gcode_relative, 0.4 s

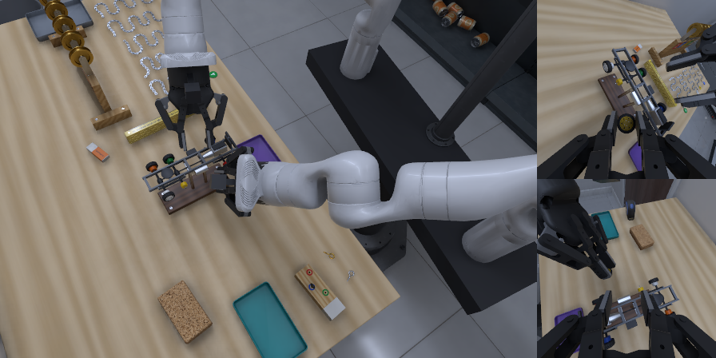R 668 -58 224, 17 61 -78, 98 -20 6, 40. L 642 27 176, 40 -61 -69, -36 -79 49, 25. Camera 744 364 828, -25 -41 -88, -91 40 7

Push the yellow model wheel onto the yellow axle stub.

T1 G91 G1 X-11.7 Y-0.9 Z0.3 A9.1 B3.5 C-2.8 S40.1
T2 G91 G1 X18.0 Y-19.6 Z26.1 A-9.8 B3.7 C0.7 S0.0
